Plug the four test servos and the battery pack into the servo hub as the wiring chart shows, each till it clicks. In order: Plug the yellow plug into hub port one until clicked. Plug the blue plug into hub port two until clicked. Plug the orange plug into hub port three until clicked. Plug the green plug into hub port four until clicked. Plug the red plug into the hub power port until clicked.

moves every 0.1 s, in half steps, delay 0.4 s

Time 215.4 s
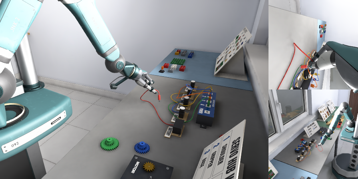C526 R523591441570570484523499597000t513541626i517549625m506545562e442479393

R484506450499508501500
R485504451499508501500
R485504454500508500500
R487504458500508500500
R490504468
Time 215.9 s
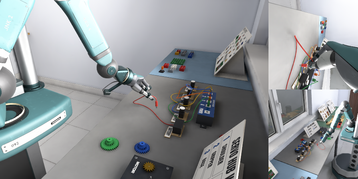C526 R519592427569569480529499596000t513541626i517549625m506545562e439477388

R495502483
R499500493500502500500
hold
hold
hold
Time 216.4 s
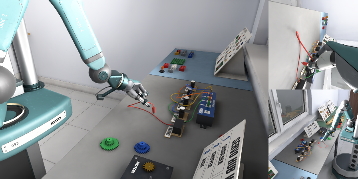C526 R515593416568569476535499594000t513541626i517549625m506545562e438475384

hold
hold
R500504500
R500508500
R500510500
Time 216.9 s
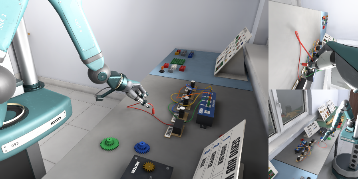C526 R515593416567570475536499593000t513541626i517549625m506545562e437475384

R500512500
R500510500
R500508500
R500506500
R500504500
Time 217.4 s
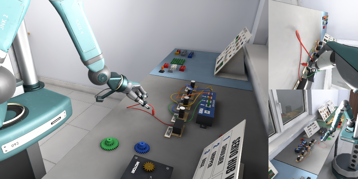C526 R515595415567570475536499593000t513541626i517549625m506545562e439476385

R501502499
hold
R501500499
hold
hold
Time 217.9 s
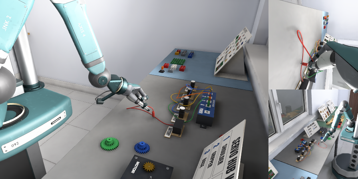C526 R515597416567570475536499593000t513541626i517549625m506545562e441477386

hold
Rt503516495i502489496m500500501
Rt502506498i500499499m500499505
Rt502494499i498513502m500498510
Rt502489499i498516501m500500508
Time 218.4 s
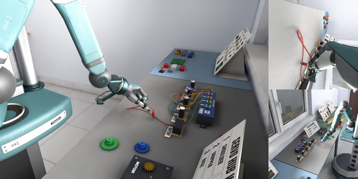C526 R515597415567569475536499593000t513541626i517549625m506545562e441477386

Rt502488498i497518500m500500506
Rt500492499i498511499m500500504
Rt500497500i499503499m500500502
Ri500499500m500500501
hold
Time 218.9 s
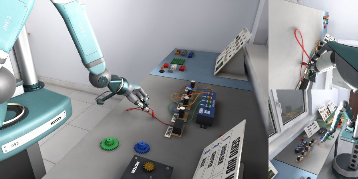C526 R515597415567569475536499593002t515535625i516559627m506544571e441477386

hold
hold
hold
hold
hold
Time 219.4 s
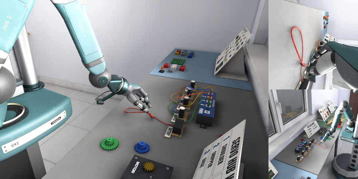C526 R515597415567569475536499593010t515529625i515564626m507544574e441477386

hold
hold
hold
hold
hold
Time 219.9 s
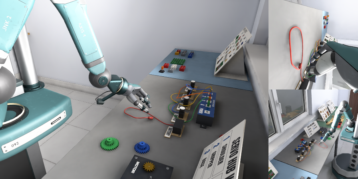C526 R515597415567569475536499593010t515529625i515564626m507544574e441477386

hold
hold
hold
R501496499512510508500t500499500i500501500
R504494496525522515500
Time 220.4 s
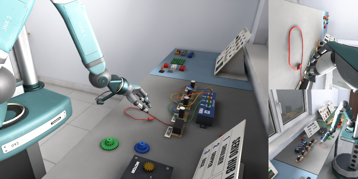C526 R515597415567569475536499593010t515529625i515564626m507544574e441477386

R507490493536534522500
R509488492543540526500
R509488492547544528500
R509488492547546528500
R508492490547546525500
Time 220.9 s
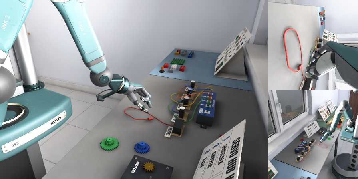C526 R516596415556580478550488586011t515529625i515565626m507544574e440476384

R508494490547546522500
R508498488547546519500
R506502486547546519500
R505506488549546518500
R505508488550546514500
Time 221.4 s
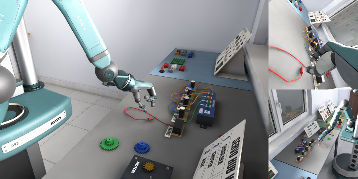C526 R517595414531595497582475552011t515528625i515565626m507544574e438475382

R504510486550546511500
R502512485552546510500
R502516485553544511500
R504518486552542510500
R502516487545536508500
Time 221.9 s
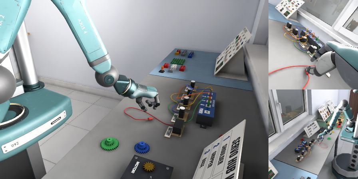C526 R518596412521593530598478500011t515528625i515565626m507544574e440475380

R499512490535528506500
R500506494521516502500
hold
hold
hold
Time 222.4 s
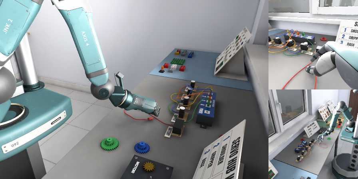C526 R519599410530574560591497458011t515528625i515565626m507544574e448479381

R499506501
R496514501
R496520501
R496522501500498500500
R497518503
R499516501
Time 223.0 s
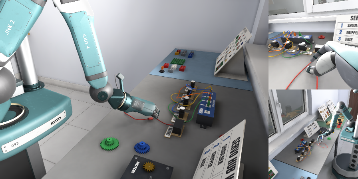C526 R518600410533570563589500454011t515528625i515565626m507544574e451482381

R500514500
R497512500
R494506500
R491502502
R491500502500498500500
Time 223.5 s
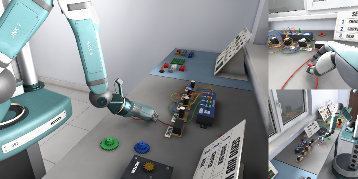C526 R518605410532571563589500454011t515528625i515565626m507544574e455484383

R491500502
R491500502
R493500501
R496500501
hold
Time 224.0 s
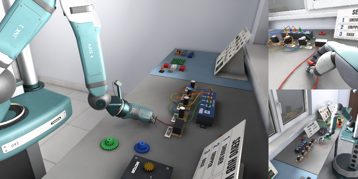C526 R516607411532571563589500455011t515529625i515565626m507544574e456486383

hold
R499500499503502497500
R500502497509504495500
R502504496513508494500
R502504496516508491500
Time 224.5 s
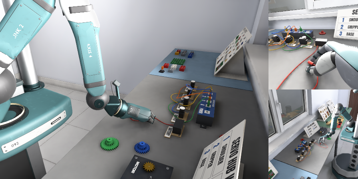C526 R515607411532570564589500455011t515529625i515565626m507544574e456485384

R502504496516508491500
R503506497513506494500
R501508499507504496500
hold
R500506500t499501500
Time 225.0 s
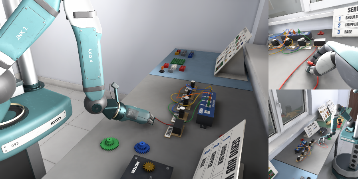C526 R515607411538563568587500451011t516528625i515565626m507544574e460489385

Rt498501500
hold
hold
Rt497501499i499501500
hold
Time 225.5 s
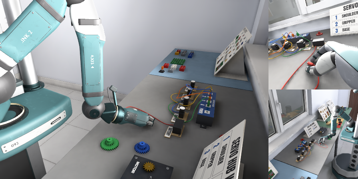C526 R515607410543557570586500448011t516528625i516564625m507544574e463492385

hold
Rt498505500i500496500
Rt499504500
Rt499504500i500496500
Rt499505500i500494500
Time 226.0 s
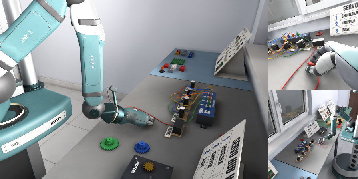C526 R515607410543557570586500448011t516529624i516564625m507544574e463492385

Ri500494500
Rt499504500i500493500
Rt499505500i501492499
Rt499505500i501491499
Rt499502499i500494498
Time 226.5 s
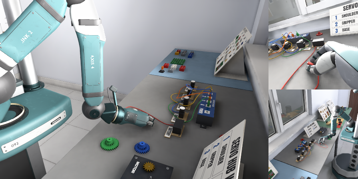C526 R516607410543557570585500448006t516532624i516562626m507544574e463492385

Rt499506498i501491497m500500499
Rt499509496i501487495m500500497
Rt500511496i502487495
Rt500512496i502487495m500500497
Rm500500497
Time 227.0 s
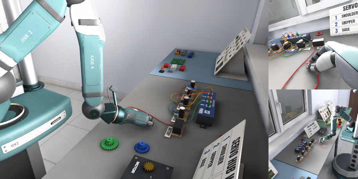C526 R515607410543557570585500448000t517536625i516558627m506544574e463492385

Rt500511497i502487496m500500497
hold
Rm500500497
hold
R500500500
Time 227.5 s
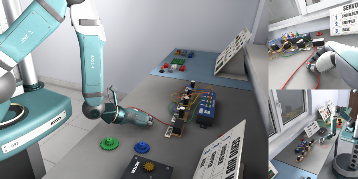C526 R516607410543557570585500448000t517537624i516557626m507544570e463492385

R500494500t499511496m500500497
R501484501
R501476501494498500500t500508497i501491497m500500497
R503466500483492499500t501505498i500494498m500501499
R506458500470486500500t502505499m500500501
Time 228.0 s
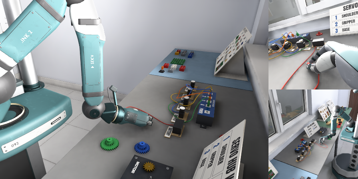C526 R516607410542557570585500448000t516537625i517556626m507544566e463492385

R510454502462478499500m500500502
R513456502456474499500m500499503
R514462504453472499500
R512468505452468498500
R512476508453466496500t502507498
